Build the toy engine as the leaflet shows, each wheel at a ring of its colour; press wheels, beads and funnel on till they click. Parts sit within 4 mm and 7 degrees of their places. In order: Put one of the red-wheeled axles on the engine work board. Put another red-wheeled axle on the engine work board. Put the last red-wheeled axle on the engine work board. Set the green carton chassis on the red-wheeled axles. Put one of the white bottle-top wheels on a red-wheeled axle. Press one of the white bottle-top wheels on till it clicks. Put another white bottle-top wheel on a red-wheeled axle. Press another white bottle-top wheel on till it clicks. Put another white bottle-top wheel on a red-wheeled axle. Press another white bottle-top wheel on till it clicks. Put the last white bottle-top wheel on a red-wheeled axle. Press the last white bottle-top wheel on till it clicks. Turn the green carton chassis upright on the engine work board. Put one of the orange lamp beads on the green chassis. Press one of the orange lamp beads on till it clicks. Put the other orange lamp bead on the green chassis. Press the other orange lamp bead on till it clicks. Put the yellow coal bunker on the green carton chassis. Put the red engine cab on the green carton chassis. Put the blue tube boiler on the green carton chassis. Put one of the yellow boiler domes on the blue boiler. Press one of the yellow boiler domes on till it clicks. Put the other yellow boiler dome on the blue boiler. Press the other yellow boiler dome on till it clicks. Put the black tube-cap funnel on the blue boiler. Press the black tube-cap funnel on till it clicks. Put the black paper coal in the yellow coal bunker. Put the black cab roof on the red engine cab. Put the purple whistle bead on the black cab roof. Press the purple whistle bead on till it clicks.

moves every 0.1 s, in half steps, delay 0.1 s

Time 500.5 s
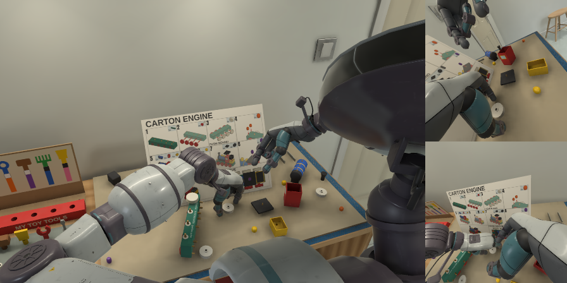C535 R538657447443568455472536589034t521521653i521595655m509554593e686634417 L515703447501600500430501429035t521480653i522404654m509446593e418652346

hold
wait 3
L500498500501498502500
hold
L500498500500500500500
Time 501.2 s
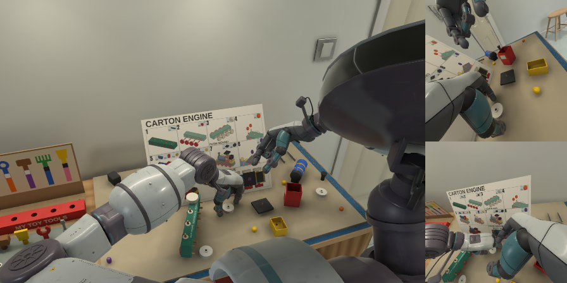C535 R538657447443568454472536589034t521521653i521595655m509554593e686634417 L515703447500600501430500428035t521480653i522404654m509446593e418652346

hold
hold
Rt501499500i500501500 Lt500498500i500501500
Lt500495500i500504500
hold
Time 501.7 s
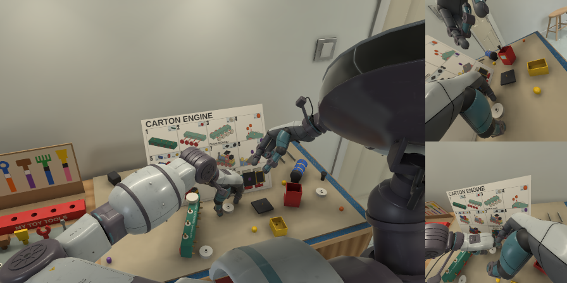C535 R538657447443568454472536589034t521520653i521596655m509554593e686634417 L515703447500600500430500429033t521479653i522405654m509446593e418652346

Lt500496500i500504500
Lt500496500i500504501
hold
Lt500496500i500504500
